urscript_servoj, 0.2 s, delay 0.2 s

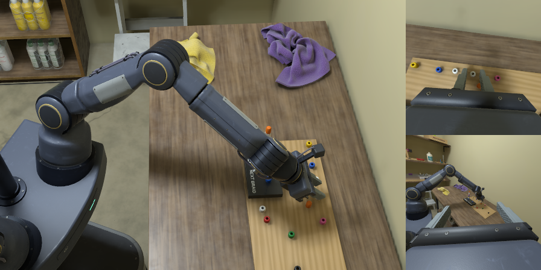R joints -75 -47 -60 88 11 78 100, 359 -315 394, 34 93 -14, 92 -29 27, 110. L joints -4 53 -2 66 117 -38 67, 734 261 59, 58 30 -76, 45 -89 -1, 29. Torso joints 468. Base. Camera 691 -465 1176, -21 56 -80, 94 35 0
servoj([-1.3028, -0.8191, -1.0435, 1.5430, 0.1894, 1.3669, 1.7434]) # right
rq_move(0) # right
servoj([-0.0641, 0.9212, -0.0306, 1.1509, 2.0428, -0.6642, 1.1640]) # left
rq_move(188) # left
set_torso([0.468])
set_base([0.000, 0.000, 0.0000])

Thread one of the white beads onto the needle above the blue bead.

servoj([-1.3036, -0.8193, -1.0442, 1.5426, 0.1894, 1.3672, 1.7433]) # right
servoj([-0.0600, 0.9317, -0.0331, 1.1440, 2.0383, -0.6549, 1.1673]) # left
set_base([0.000, 0.000, -0.0004])
